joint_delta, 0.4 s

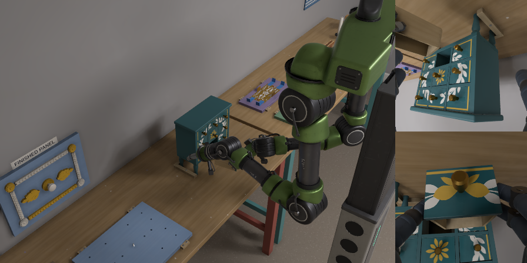R joints -45 -10 98 -54 -86 -38, 460 -41 124, 63 13 -77, -19 98 1, 65, tips 0 -40 145, 12 42 147, -12 42 146. L joints -8 -15 117 -12 -49 -110, 512 115 218, 44 -51 -74, 74 67 -2, 126, tips 0 72 145, 12 -71 147, -12 -71 147. Torso joints 837. Base. Camera -294 1188 1375, 49 -62 -61, -79 -61 -2

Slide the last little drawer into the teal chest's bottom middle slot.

R538544457498435545485t500524495i500479497m500478497 L500500500500500500501t500500500i500499500m500500500 B500500500
